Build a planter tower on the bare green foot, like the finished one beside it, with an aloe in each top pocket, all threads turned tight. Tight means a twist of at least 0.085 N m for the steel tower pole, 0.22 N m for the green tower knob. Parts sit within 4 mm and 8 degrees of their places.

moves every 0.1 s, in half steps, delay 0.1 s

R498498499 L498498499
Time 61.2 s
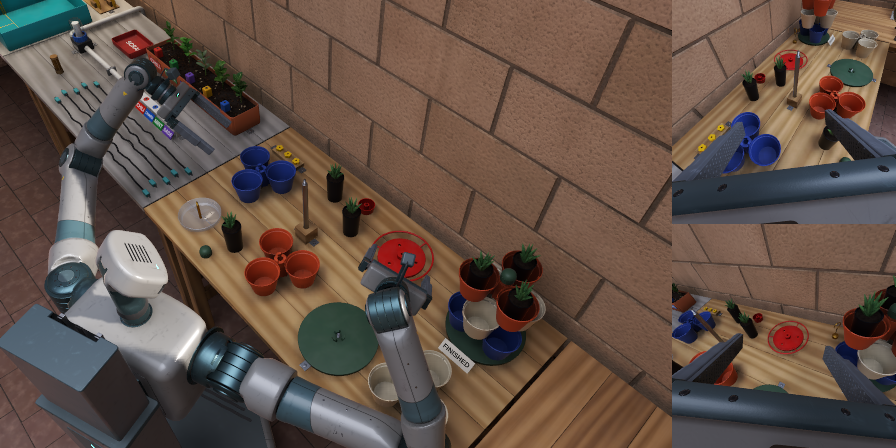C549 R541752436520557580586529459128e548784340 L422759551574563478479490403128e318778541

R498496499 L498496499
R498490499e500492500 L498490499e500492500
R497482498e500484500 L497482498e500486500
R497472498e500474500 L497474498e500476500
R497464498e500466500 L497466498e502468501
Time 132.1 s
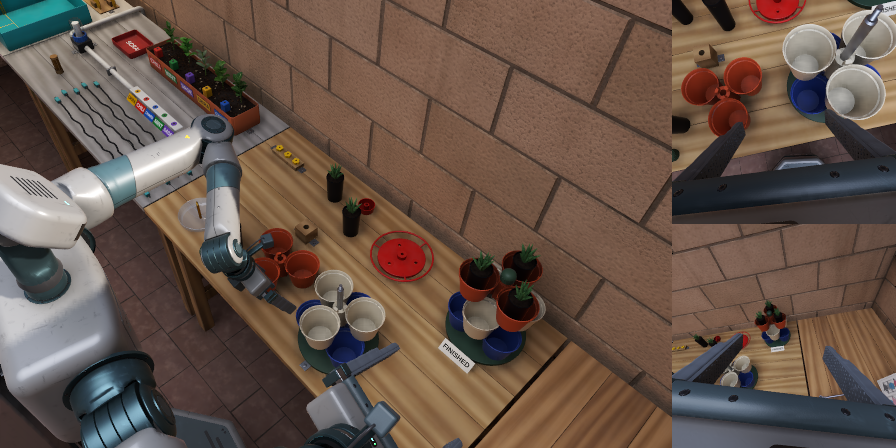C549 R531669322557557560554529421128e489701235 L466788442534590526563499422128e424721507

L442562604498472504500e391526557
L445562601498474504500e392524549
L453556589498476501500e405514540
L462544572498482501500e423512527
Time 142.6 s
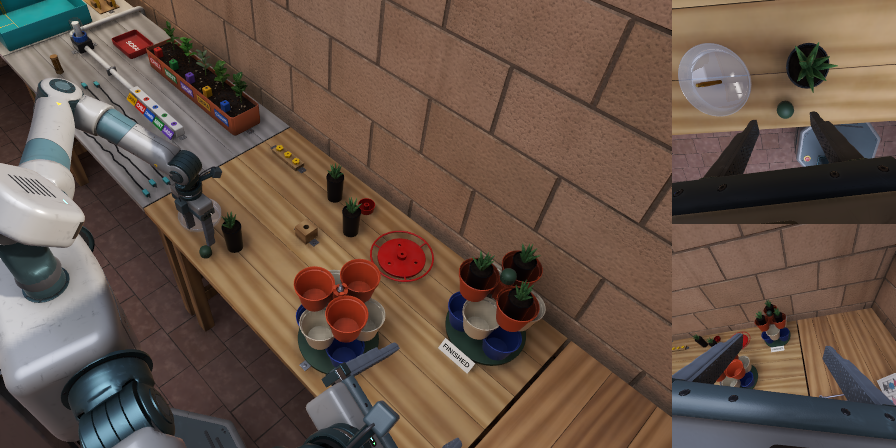C549 R530669322557557559554529421128e489701235 L407810503500600500573500432082e332711525

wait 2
L500528497500500500497e517504504
L500560494502500499487e531516505
L499584493
L498590494502500499497
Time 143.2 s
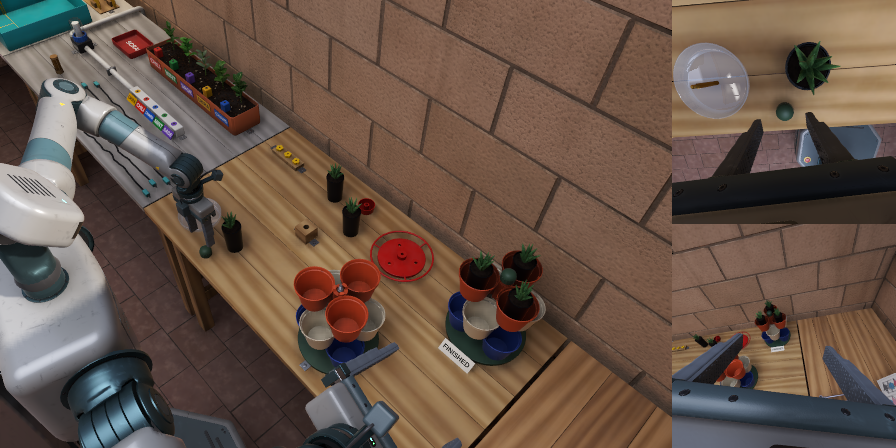C549 R530669322557557559554529421128e489701235 L407815503500600500573500432069e334712526

L497578497
L497560500
L497534500
hold
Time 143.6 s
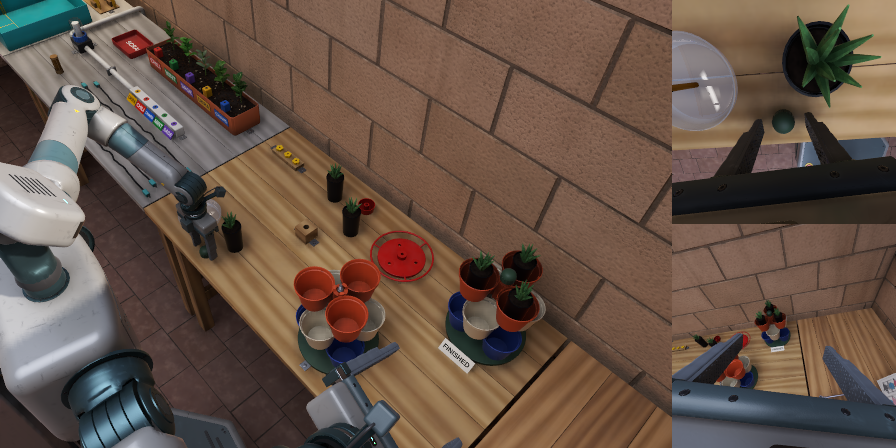C549 R530669322557557559554529421128e489701235 L407830502500600501573501432066e340718526

hold
L500498500500500500460
L500498500500500500460
L500498500500500500460
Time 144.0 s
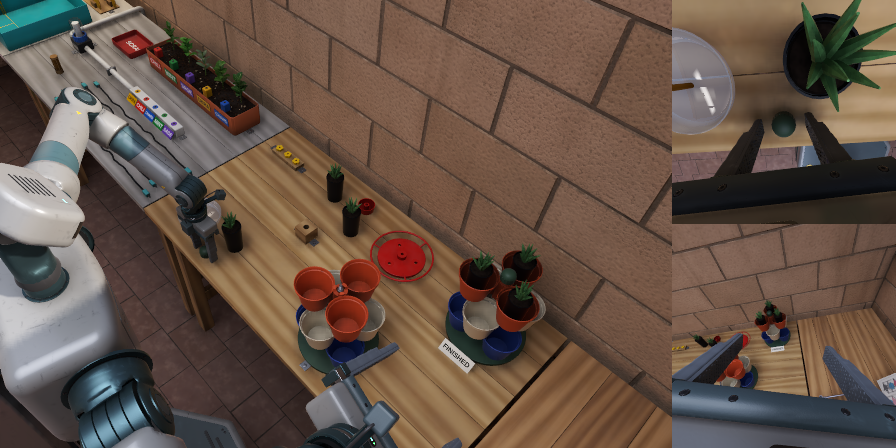C549 R530669322557557559554529421128e489701235 L407831502500600501573500432054e340718526

L499500498500500500490
L499498498500500500490
L499498498500500500490
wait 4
L500464497499498498500
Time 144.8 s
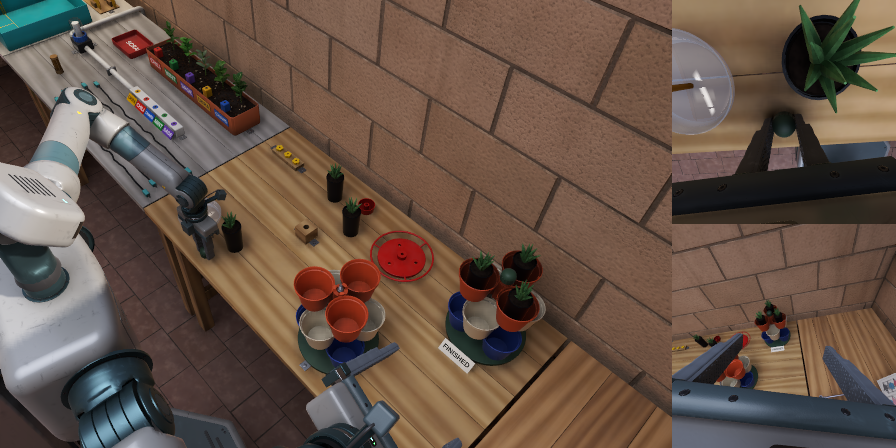C549 R530669322557557559554529421128e489701235 L407831502500600501573501432034e340718526

L505426493499494498500
L511390485500488500500
L519376476500480500500e493456504
L525372471500474500500
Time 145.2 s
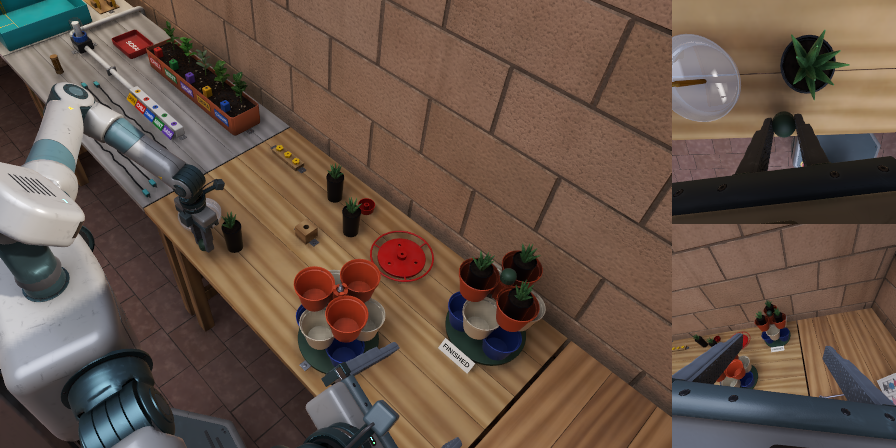C549 R530669322557557559554529421128e489701235 L409818500501600500576500435034e336715526

L528370468500472500500
L531372465498472501500
L534374463498470501500
L546382458498470501500
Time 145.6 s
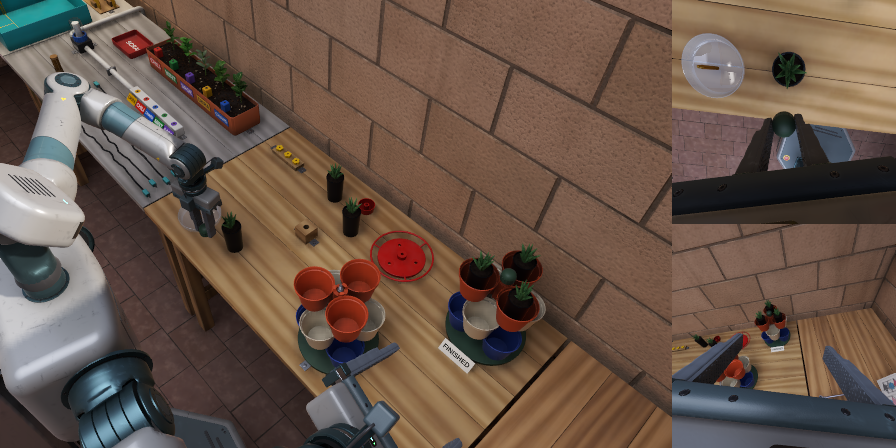C549 R530669322557557559554529421128e489701235 L415792494501600500587500452034e339706527

L559390452498468501500e584460514
L573402444498468501500e610456511
L584414438500466500500
L593430433500466500500
